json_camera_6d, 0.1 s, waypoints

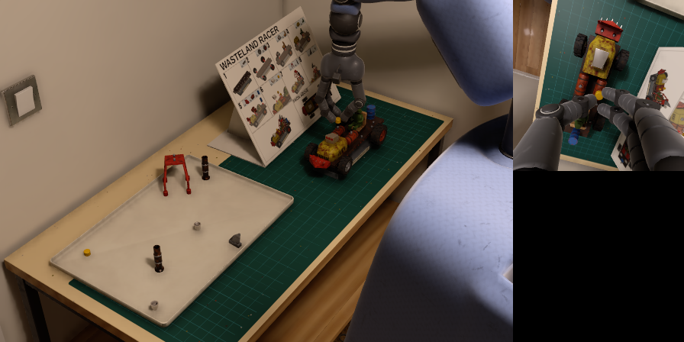R 215 -149 1909, 1 81 59, -94 -20 29, 4, tips 0 -14 177, 15 15 179, -15 9 177. Base. Camera 1151, -1 -80 -59
{"arm": {"position": [0.215, -0.149, 1.909], "rotation": [-0.351, 0.553, -0.756, -0.936, -0.199, 0.289], "gripper": 0.004, "thumb": [0.000, -0.014, 0.177], "index": [0.015, 0.015, 0.179], "middle": [-0.015, 0.009, 0.177]}, "base": [0.000, 0.000, 0.000]}

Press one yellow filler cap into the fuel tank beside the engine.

{"arm": {"position": [0.217, -0.141, 1.918], "rotation": [-0.351, 0.561, -0.750, -0.936, -0.200, 0.289], "gripper": 0.001, "thumb": [0.000, -0.011, 0.176], "index": [0.015, 0.009, 0.177], "middle": [-0.015, 0.009, 0.178]}, "base": [0.000, 0.000, 0.000]}
